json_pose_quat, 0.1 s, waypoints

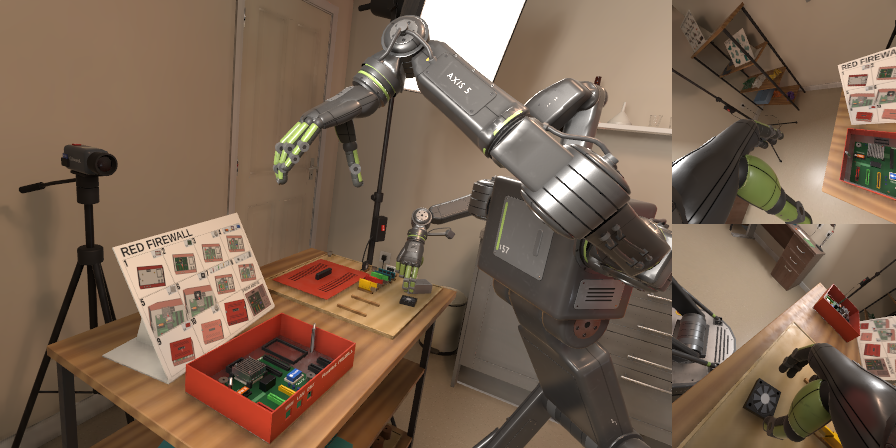R 128 -414 71, 0 0 -100, 56 83 0, 62, tips 15 9 125, 24 85 126, 7 85 125, -10 40 66, -21 39 59. L 577 119 478, 0 0 -100, -100 0 0, 96, tips 15 12 123, 21 -106 124, 4 -106 125, -13 -107 122, -28 -104 102. Base. Camera 709 723 568, -25 -93 -25, -97 23 11
{"right": {"position": [0.128, -0.414, 0.071], "rotation": [0.001, 0.294, 0.956, 0.002], "gripper": 0.062, "thumb": [0.015, 0.009, 0.125], "index": [0.024, 0.085, 0.126], "middle": [0.007, 0.085, 0.125], "ring": [-0.010, 0.040, 0.066], "little": [-0.021, 0.039, 0.059]}, "left": {"position": [0.577, 0.119, 0.478], "rotation": [0.000, -0.707, 0.707, 0.002], "gripper": 0.096, "thumb": [0.015, 0.012, 0.123], "index": [0.021, -0.106, 0.124], "middle": [0.004, -0.106, 0.125], "ring": [-0.013, -0.107, 0.122], "little": [-0.028, -0.104, 0.102]}, "base": [0.000, 0.000, 0.000]}

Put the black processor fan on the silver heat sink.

{"right": {"position": [0.128, -0.414, 0.068], "rotation": [0.001, 0.295, 0.956, 0.000], "thumb": [0.015, 0.008, 0.125], "middle": [0.007, 0.086, 0.125], "little": [-0.021, 0.040, 0.058]}, "left": {"position": [0.577, 0.120, 0.479], "rotation": [0.000, -0.707, 0.707, 0.001]}}
